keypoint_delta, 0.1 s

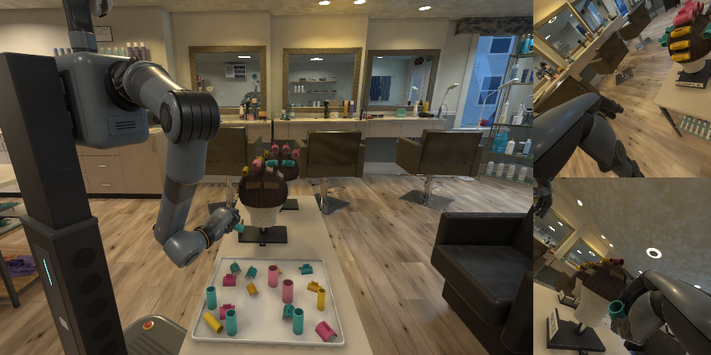R -119 402 764, 37 60 71, 37 -80 47, 17, tips 17 28 123, 25 63 125, 6 60 125, -13 42 57. L -394 236 1266, 0 100 0, -51 0 -86, 96, tips 17 13 122, 29 -106 123, 6 -107 125, -18 -107 121. Base. Camera 568, 0 30 95, 100 1 0

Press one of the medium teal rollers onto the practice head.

R490493526538473501524494486t506537483i498479492m500480489r500499501 L500500500 B500500500
